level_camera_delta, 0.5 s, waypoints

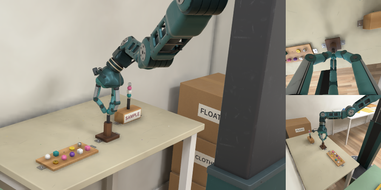R -83 627 1611, 0 100 -1, 99 0 17, 13, tips 0 -14 152, 13 7 152, -13 7 152. Base. Camera 740, 2 33 94, 100 -7 0

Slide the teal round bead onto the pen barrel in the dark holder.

R500494500500500500507t500495500i503502500m497502500 B500500500
